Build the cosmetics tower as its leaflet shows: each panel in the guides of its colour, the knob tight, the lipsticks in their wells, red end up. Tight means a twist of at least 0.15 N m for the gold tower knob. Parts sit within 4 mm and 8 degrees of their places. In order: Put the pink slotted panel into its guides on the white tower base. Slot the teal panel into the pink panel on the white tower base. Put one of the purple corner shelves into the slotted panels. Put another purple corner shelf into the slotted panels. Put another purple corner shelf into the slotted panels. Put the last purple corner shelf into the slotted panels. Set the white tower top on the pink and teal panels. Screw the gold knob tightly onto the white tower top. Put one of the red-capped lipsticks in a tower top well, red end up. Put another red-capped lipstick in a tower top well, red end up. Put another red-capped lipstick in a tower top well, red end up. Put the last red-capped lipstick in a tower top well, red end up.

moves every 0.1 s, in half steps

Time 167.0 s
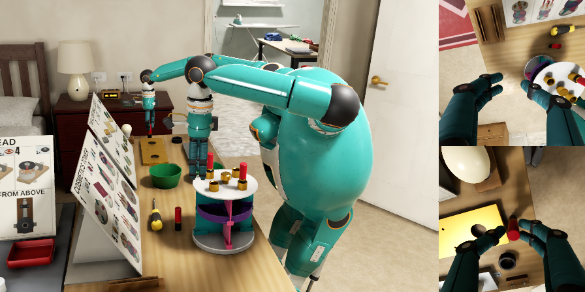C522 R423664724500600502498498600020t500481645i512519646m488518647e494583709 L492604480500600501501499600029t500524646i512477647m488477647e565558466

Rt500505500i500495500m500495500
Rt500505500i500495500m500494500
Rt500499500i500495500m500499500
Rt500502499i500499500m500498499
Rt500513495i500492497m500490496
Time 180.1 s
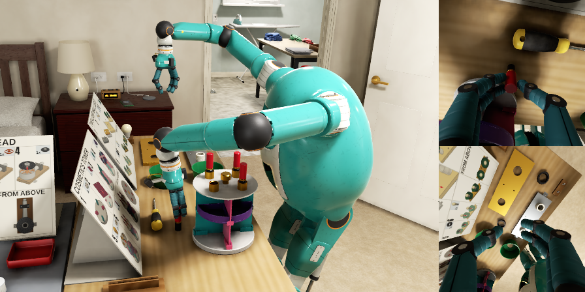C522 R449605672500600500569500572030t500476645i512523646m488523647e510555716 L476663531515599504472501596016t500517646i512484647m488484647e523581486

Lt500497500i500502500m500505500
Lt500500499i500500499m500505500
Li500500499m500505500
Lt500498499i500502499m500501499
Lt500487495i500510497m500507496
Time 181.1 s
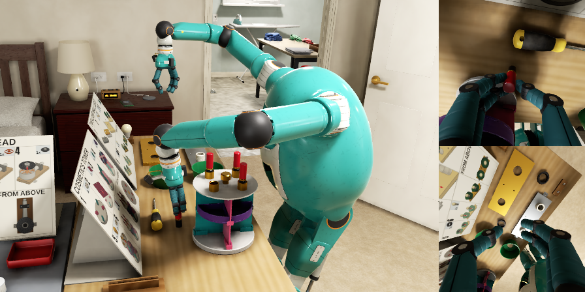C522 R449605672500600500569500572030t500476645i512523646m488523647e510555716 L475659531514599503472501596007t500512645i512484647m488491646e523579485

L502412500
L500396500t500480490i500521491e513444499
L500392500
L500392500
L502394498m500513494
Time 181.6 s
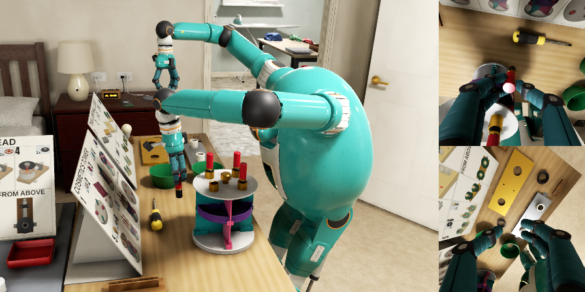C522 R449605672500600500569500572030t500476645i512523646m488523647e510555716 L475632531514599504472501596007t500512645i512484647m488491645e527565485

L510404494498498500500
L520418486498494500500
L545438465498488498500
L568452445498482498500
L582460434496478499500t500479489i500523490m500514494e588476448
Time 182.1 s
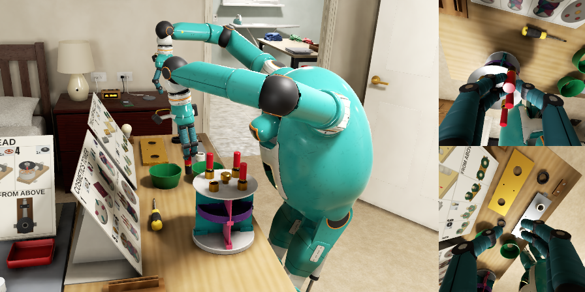C522 R449605672500600500569500572030t500476645i512523646m488523647e510555716 L485611524514599503464502593007t500512645i512484647m488491645e538557479

L585464431494476499500t500476487i500525488m500516492e595478452
L570476444497480497500t500475485i500526487m500517491
L550490462498486498500
L525510479498492498500t500475486
L508522494m500517492
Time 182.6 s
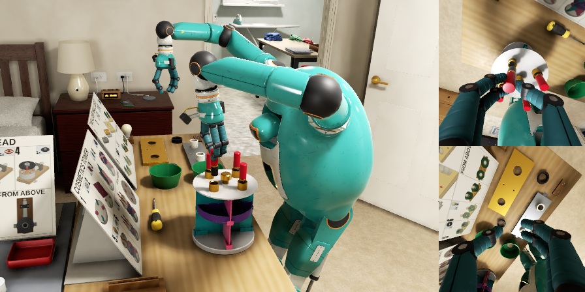C522 R449605672500600500569500572030t500476645i512523646m488523647e510555716 L501606511514599503449505586007t500512644i512484647m488492645e556554470

L500518500
hold
hold
hold
L500502500498500502500
L500504502497500503500
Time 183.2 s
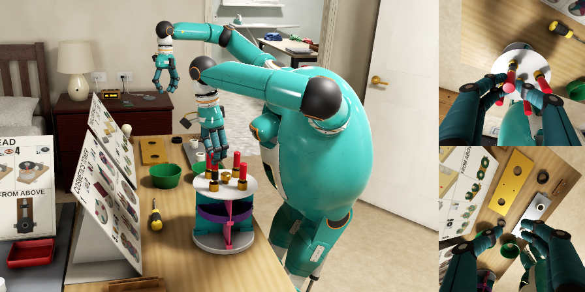C522 R449605672500600500569500572030t500476645i512523646m488523647e510555716 L501609511514599502449506586007t500512644i512484647m488492645e556555470

L501504504495500505500
L501506504492500506500
L501508504
L502512502498500502500
L500518500t500476487i500527486
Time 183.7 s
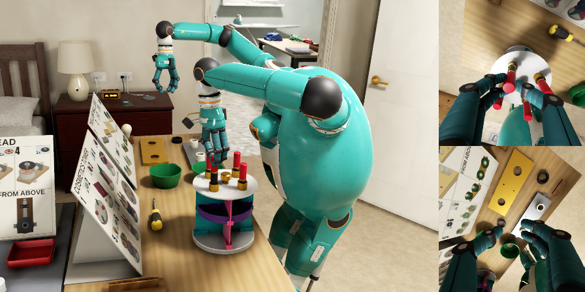C522 R449605672500600500569500572030t500476645i512523646m488523647e510555716 L502611512511599498449508586007t500512644i512484647m488492645e556555470

L500520500
L500522500
L500522500
L502518498
L500510500
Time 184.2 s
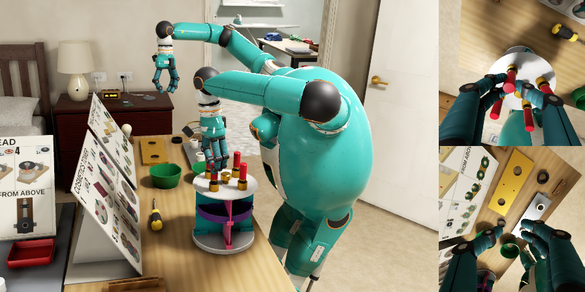C522 R449605672500600500569500572030t500476645i512523646m488523647e510555716 L502617512511599497449508586007t500512644i512485646m488492645e556557469

L500504500
hold
hold
Lt500481491i500521490m500512495
Lt500493497i500508497m500504498
Lt500501500i500499500m500499500
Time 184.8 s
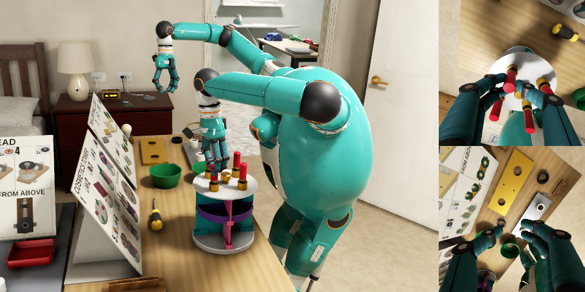C522 R449605672500600500569500572030t500476645i512523646m488523647e510555716 L502617512511599497449508586008t500513645i512484647m488491646e556557469

Lt500502500i500498500m500498500
Lt500503500i500497500m500497500
Lt500504500i500497500m500496500
Lt500509500i500492499m500487500
Li500495500m500489501
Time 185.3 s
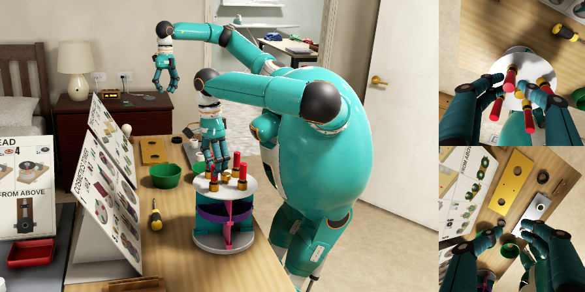C522 R449605672500600500569500572030t500476645i512523646m488523647e510555716 L502617512511599497449508586023t500520645i512478646m488483646e556557469

Li500498500
hold
L500498500
L500486500
L500470500t500505501i500496500m500495500
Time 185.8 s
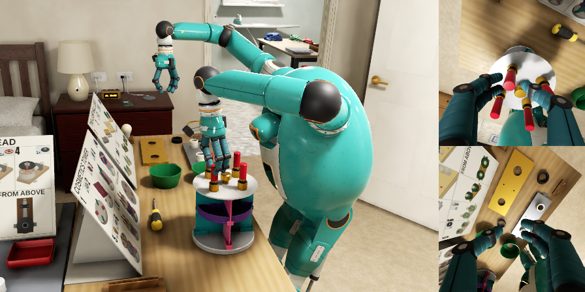C522 R449605672500600500569500572030t500476645i512523646m488523647e510555716 L502615512511599497449508586030t500524645i512477647m488477647e556557469

L503450497500500502500t500513501i500487500m500487500
L507440487t500519500i500480500m500480500
L521454462500500502500t500516500i500484500m500484500
L535476434501500504500
L547488410503500507500
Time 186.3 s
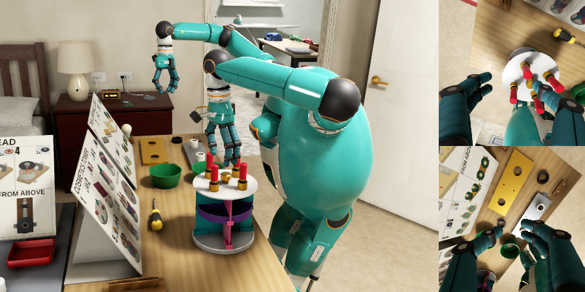C522 R449605672500600500569500572030t500476645i512523646m488523647e510555716 L507604502507600498449505586068t500543646i512458647m488458647e565555467

L554492397502500509500
L556492396502500509500
L550494405503500507500
L537496428501500506500
L522498456
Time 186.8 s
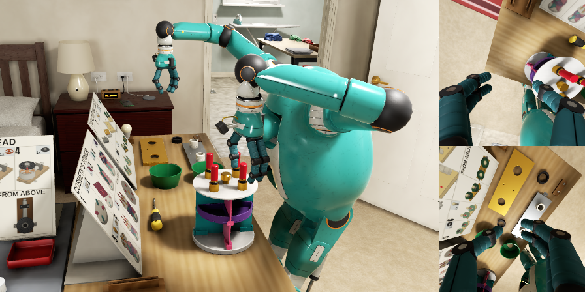C522 R449605672500600500569500572030t500476645i512523646m488523647e510555716 L520602478500600500449500586069t500544646i512458647m488457647e591559464

L511498480
hold
hold
hold
hold
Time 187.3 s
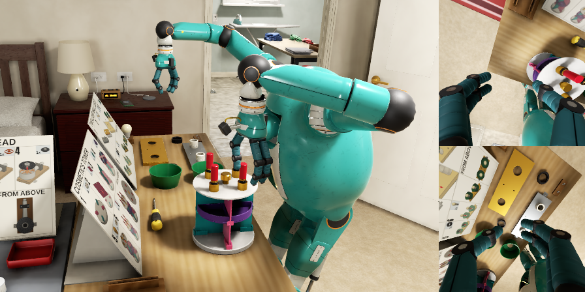C522 R449605672500600500569500572030t500476645i512523646m488523647e510555716 L521602476500600500449500586069t500544646i512458647m488457647e593559465

hold
hold
hold
hold
hold
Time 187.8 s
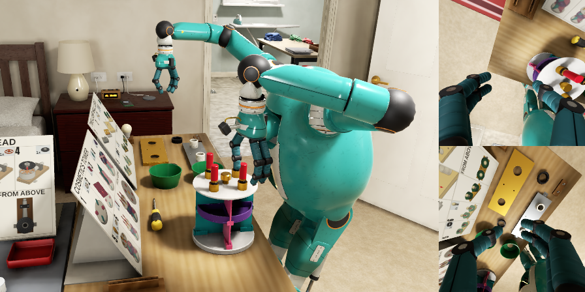C522 R449605672500600500569500572030t500476645i512523646m488523647e510555716 L521602476500600500449500586069t500544646i512458647m488457647e593559465

done
